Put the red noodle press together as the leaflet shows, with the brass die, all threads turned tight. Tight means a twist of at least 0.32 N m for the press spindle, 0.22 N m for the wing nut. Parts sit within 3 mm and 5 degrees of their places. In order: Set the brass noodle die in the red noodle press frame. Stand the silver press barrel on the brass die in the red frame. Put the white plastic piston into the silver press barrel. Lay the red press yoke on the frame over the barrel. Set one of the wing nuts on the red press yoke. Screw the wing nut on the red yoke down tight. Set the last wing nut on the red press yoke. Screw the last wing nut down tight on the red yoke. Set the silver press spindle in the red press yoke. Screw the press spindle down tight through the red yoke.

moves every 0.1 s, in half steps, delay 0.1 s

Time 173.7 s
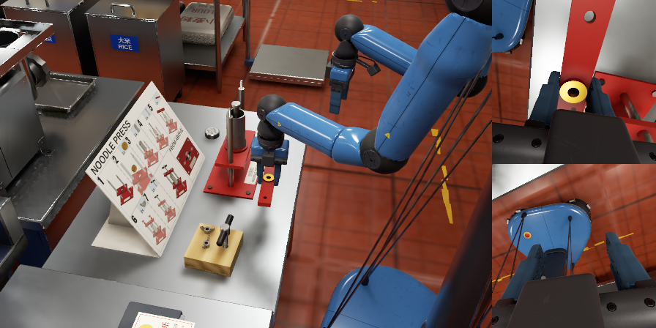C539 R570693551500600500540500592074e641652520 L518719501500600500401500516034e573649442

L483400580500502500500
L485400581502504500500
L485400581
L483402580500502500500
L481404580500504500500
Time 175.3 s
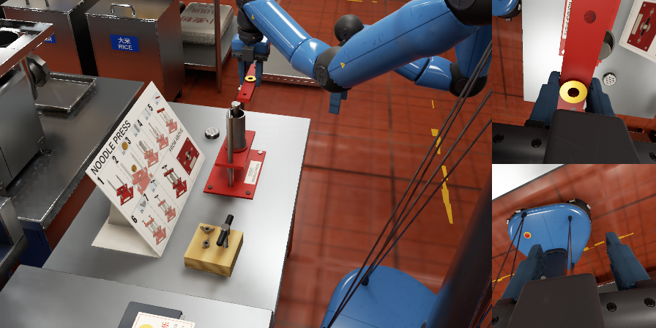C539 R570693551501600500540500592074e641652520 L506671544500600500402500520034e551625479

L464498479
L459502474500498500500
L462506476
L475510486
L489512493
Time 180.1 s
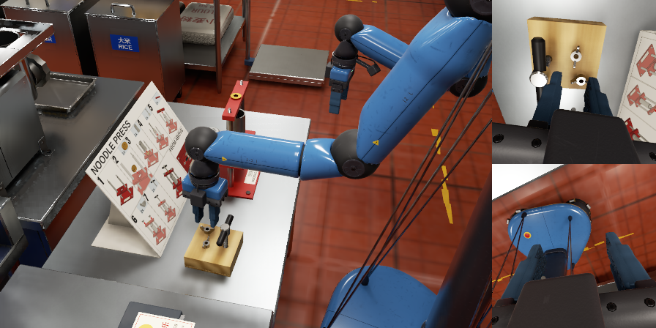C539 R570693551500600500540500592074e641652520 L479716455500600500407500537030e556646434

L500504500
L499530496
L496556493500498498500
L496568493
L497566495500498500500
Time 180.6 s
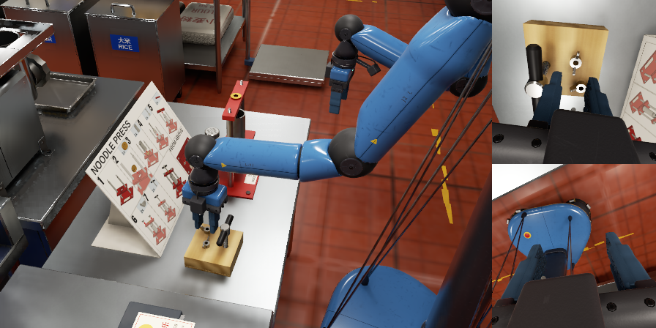C539 R570693551500600500540500592074e641652520 L479722454500600500407500536030e554645434

L499554498
L500538500
L502520500
hold
hold
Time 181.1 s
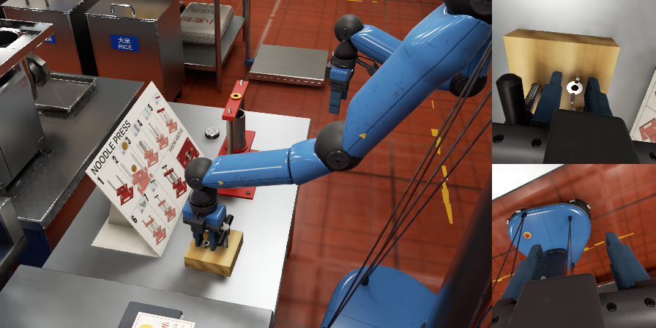C539 R570693551500600500540500592074e641652520 L479735453501600500406501535030e548642436

L500500500500500500470
hold
hold
hold
hold
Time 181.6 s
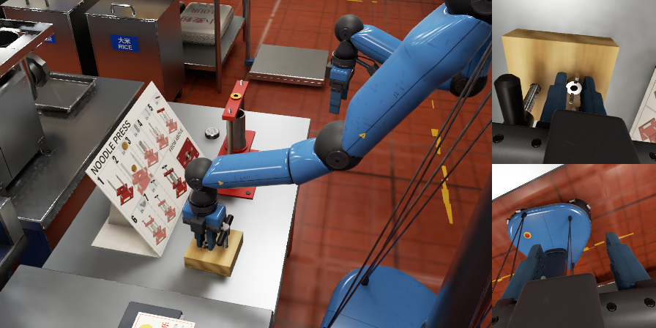C539 R570693551500600500540500592074e641652520 L478735454500600500406500535017e548642436

hold
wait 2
L496470507500496500500
L493438519500490500500
L496418540500482500500
L502410560500476500500
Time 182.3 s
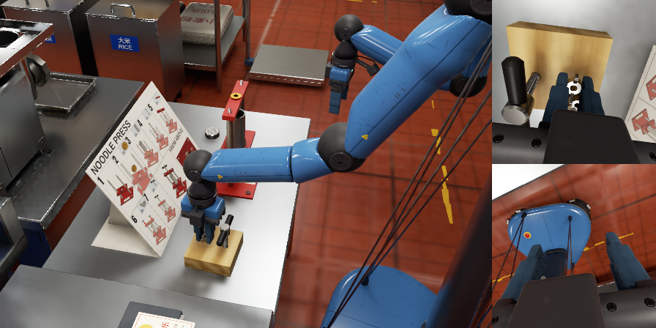C539 R570693551501600500540500592074e641652520 L477729456500600500405500532017e550643436

L510406577500474500500
L517408584500472500500
L520408589500472498500
L520408589500472498500
L521410590500472498500
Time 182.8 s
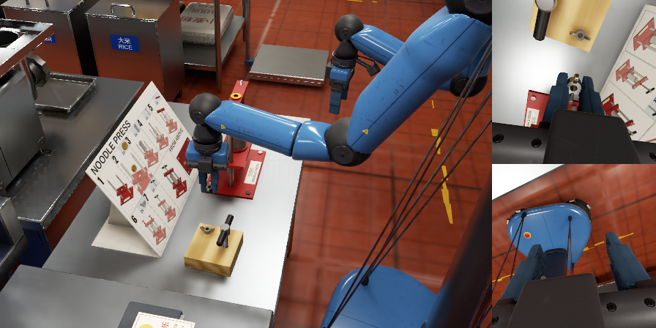C539 R570693551501600500540500592074e641652520 L481701479500600500400500505017e553643444

L523412590500472498500
L523412592500472500500
L523416592500472500500
L524428596500472498500
L522446594500474498500
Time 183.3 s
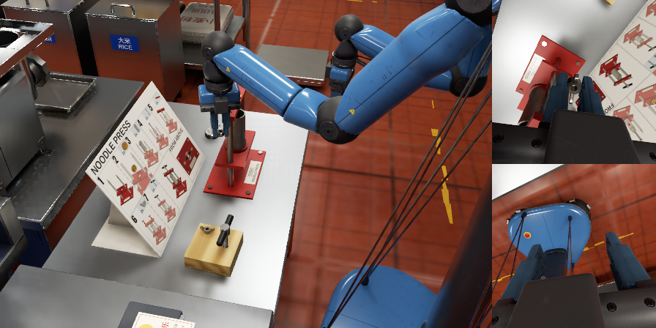C539 R570693551500600500540500592074e641652520 L487679501500600500402500480017e550638454

L518468580500478500500
L512488561500484500500
L507498532
L502500509502498500500
hold
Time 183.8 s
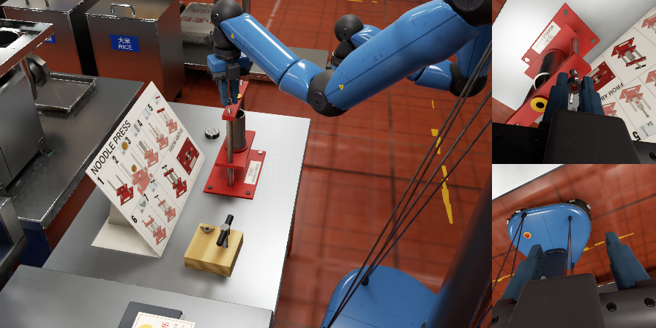C539 R570693551500600500540500592074e641652520 L492672520501600499407500464017e547631466

hold
hold
L502512500
L502526500500498500500
L500526500
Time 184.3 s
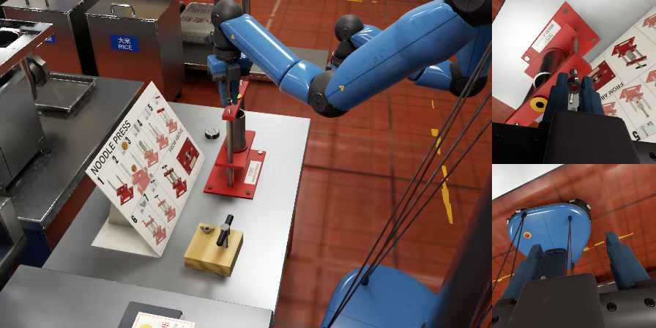C539 R570693551500600500540500592074e641652520 L492674520500600500407500463017e547632465

L500520498
L500516498
hold
hold
L500494498
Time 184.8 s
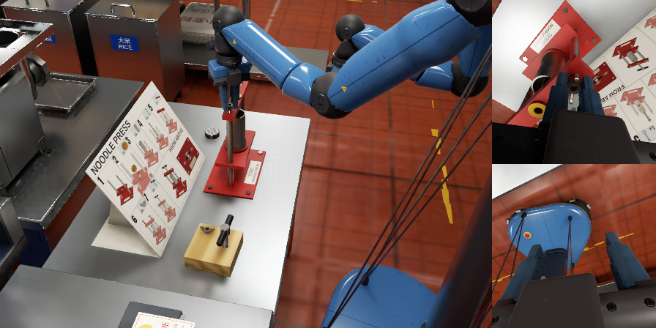C539 R570692551500600500540500592074e641652520 L492675520499600501407500462017e548632465

L500476498
L498474500
hold
hold
hold
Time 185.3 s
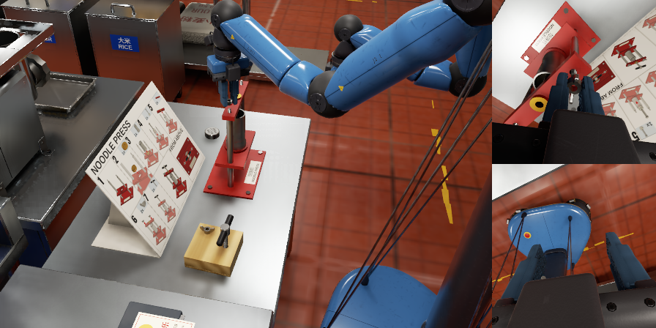C539 R570693551500600500540500592074e641652520 L492672520500600500407500462017e547632466

L500512500
L500526500500500502500
L500526500
L502520500
hold
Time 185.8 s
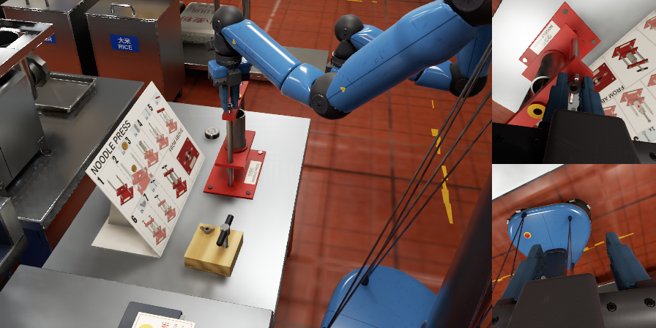C539 R570693551500600500540500592074e641652520 L492676520500600500407500462017e548633465

L501502502
hold
hold
L501502502500544500500
L501502502500588500500
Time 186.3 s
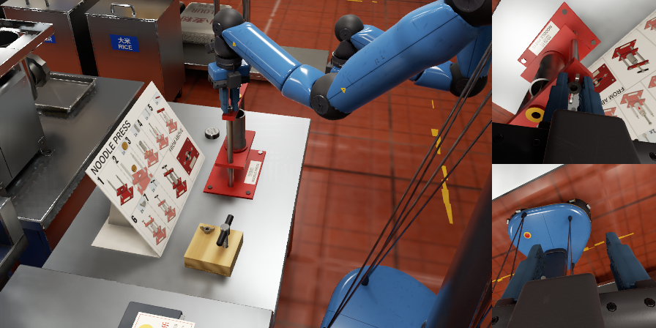C539 R570693551500600500540500592074e641652520 L492677520499600500403499475017e548633465

L501502502500602500500
L501502502500604500500
L501502502500604500500
L501502502500598500525
L501502502500562500500
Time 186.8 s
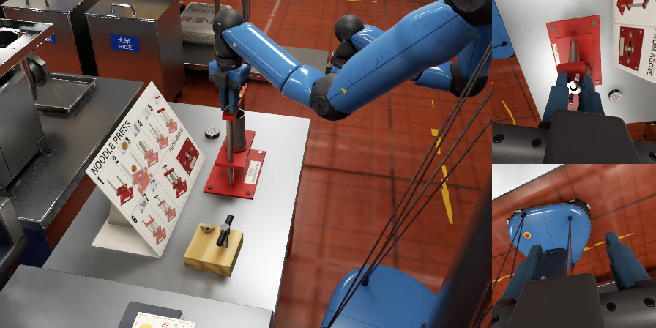C539 R570693551500600500540500592074e641652520 L492677520499600500419499558017e548633465

hold
hold
L500500500
hold
hold
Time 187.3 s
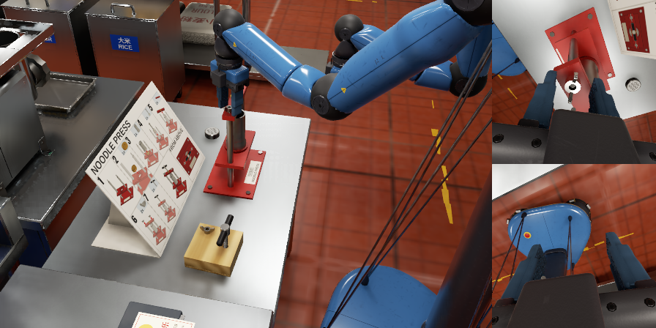C539 R570693551500600500540500592074e641652520 L492677520499600500430499572042e548633465

hold
hold
hold
L475496486500498500500
L450494478500494500500
L442496500500492500500
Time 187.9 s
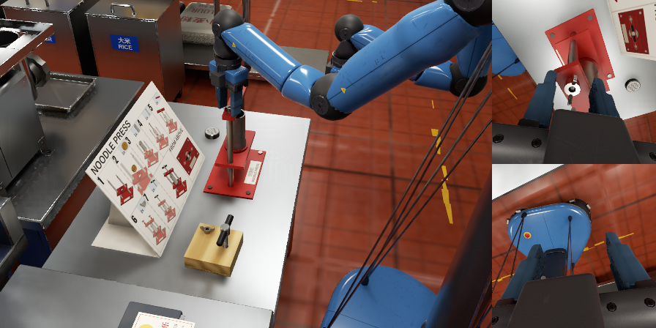C539 R570693551500600500540500592074e641652520 L488677518499600500429499571042e545631464

L451498531500494500500
L482498547500494500500
L516498553500492500500
L538498548500492500500
L547498536502494500500
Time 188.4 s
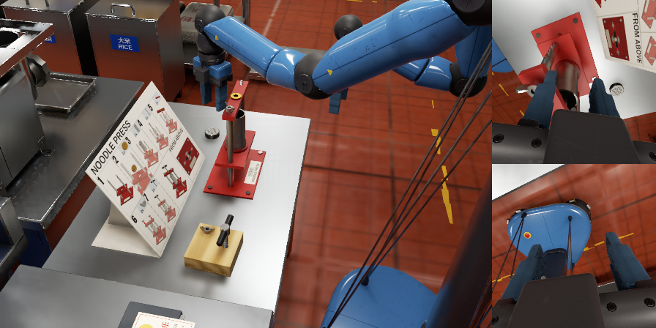C539 R570693551501600500540500592074e641652520 L483677527500600500425500566042e541623472

L553500503500494500500
L549500469500492500500
L521500449500492500500
L489500442500492500500
L466500446500492500500
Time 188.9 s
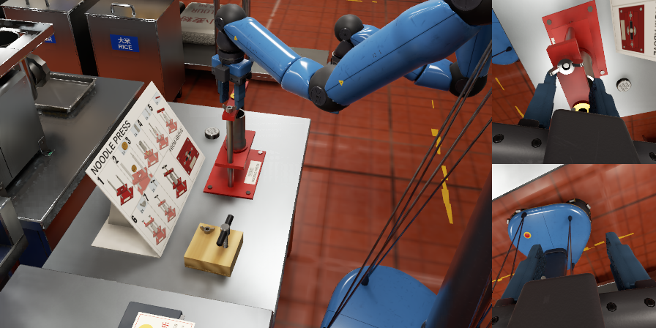C539 R570693551500600500540500592074e641652520 L492677523499600500421499561041e548632466

L455500458500494500500
L447500491498494500500
L447500522498492500500
L475498545500492500500
L505498555502494500500
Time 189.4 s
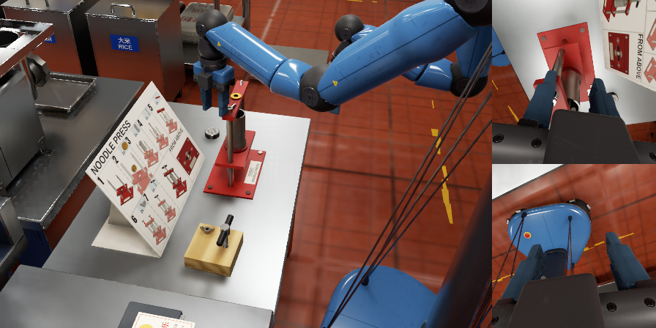C539 R570692551500600500540500592074e641652520 L481677519500600500417500555042e541627467

L528498552500494502500
L539498542500492502500
L551500510502492500500
L553500476502494500500
L528500451500492500500
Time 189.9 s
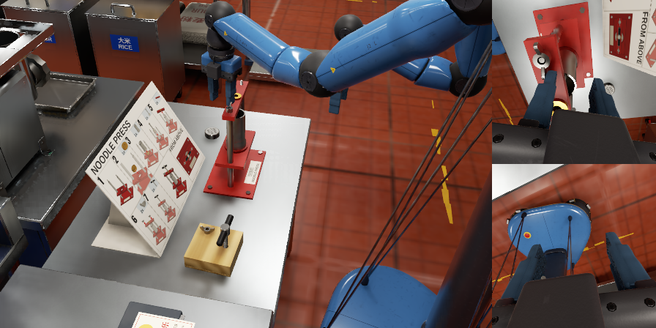C539 R570693551501600500540500592074e641652520 L488677530499600500413500550041e544626472

L500500442499492498500
L477500441499492498500
L463502450500494500500
L451500482500494500500
L445500513498492500500
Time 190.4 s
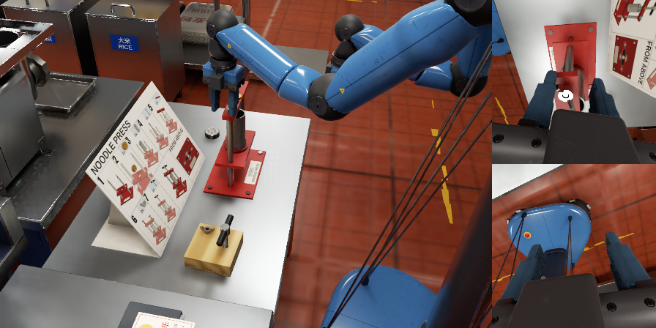C539 R570693551500600500540500592074e641652520 L486677515500600500410500543042e544631464

L467498541500492500500
L497498555500494500500
L519498556500494500500
L533498549501492502500
L549498520501492502500
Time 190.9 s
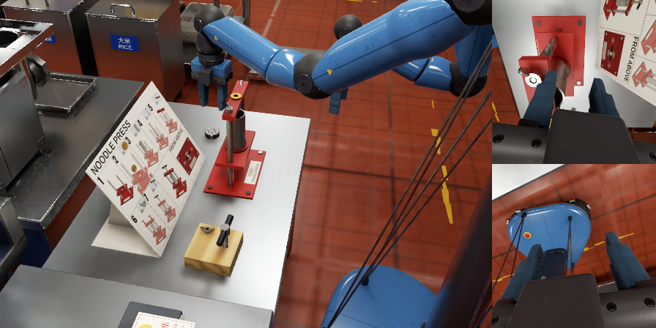C539 R570693551501600500540500592074e641652520 L483677527500600500407500537042e541623472

L555500485500494500500
L535500457500494500500
L510500441500492498500
L486500437500492498500
L470502445498494500500
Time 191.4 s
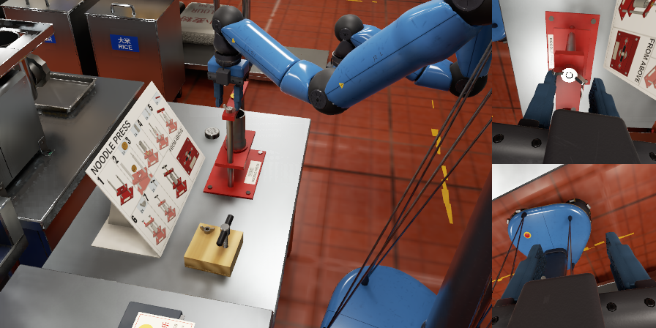C539 R570693551500600500540500592074e641652520 L491676522499600500405499531041e547632466

L453500474498494500500
L445500505498492500500
L462498536500492500500
L487498554500494500500
L509498558500494500500
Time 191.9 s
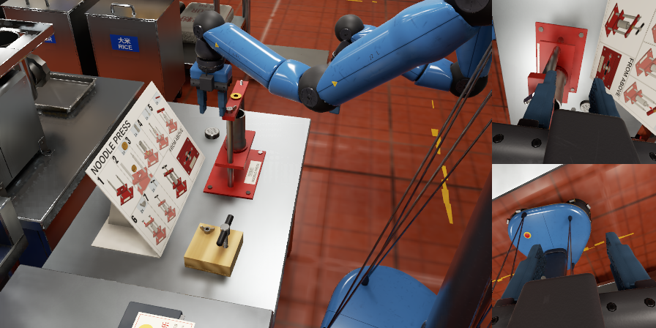C539 R570693551500600500540500592074e641652520 L480677519500600500403500524042e540625468

L524498553501492502500
L545498525501492502500
L559500494500494500500
L542500463500494500500
L519500449500494500500
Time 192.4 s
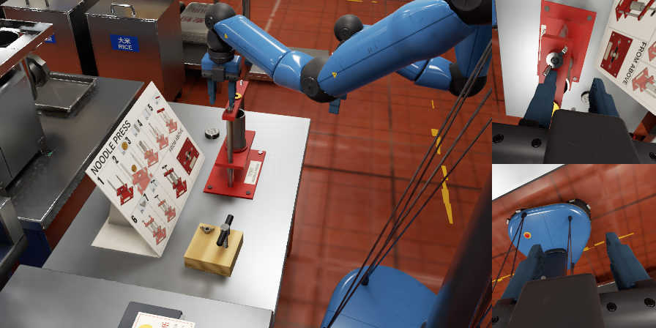C539 R570693551501600500540500592074e641652520 L488677527499600500402500518041e544627470

L503500462
L500502484500498498500
hold
hold
hold
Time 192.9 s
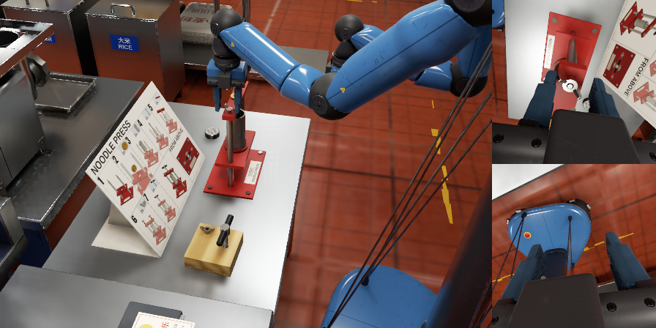C539 R570693551500600500540500592074e641652520 L491677520500600501401500515042e547632465

hold
L504500499500474500500
L509504498500446500500
L506506499500438500500
L502506500500442500460
